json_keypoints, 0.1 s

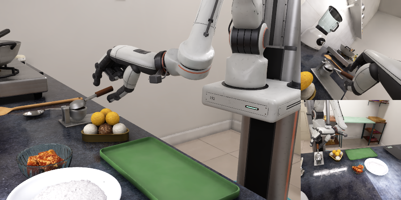R 604 -135 80, 16 -64 -75, 22 -72 66, 23, tips 21 36 176, 22 98 178, 9 62 105, -14 57 94, -31 56 84. Camera 1132 618 309, -66 -70 -28, -73 69 0
{"arm": {"points": [584.7, -58.3, 170.2, 599.2, -119.9, 65.9, 608.8, -150.7, 94.4], "thumb": [21.0, 35.5, 176.4], "index": [21.8, 98.1, 178.4], "middle": [8.9, 61.6, 105.1], "ring": [-14.1, 57.0, 94.0], "little": [-30.7, 55.7, 84.2]}}

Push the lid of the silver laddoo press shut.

{"arm": {"points": [588.9, -63.7, 172.0, 603.3, -115.6, 62.6, 610.6, -149.2, 87.8], "thumb": [21.2, 36.0, 176.4], "index": [21.6, 97.5, 178.4], "middle": [8.7, 62.2, 105.0], "ring": [-14.2, 57.2, 93.8], "little": [-30.4, 55.8, 84.2]}}
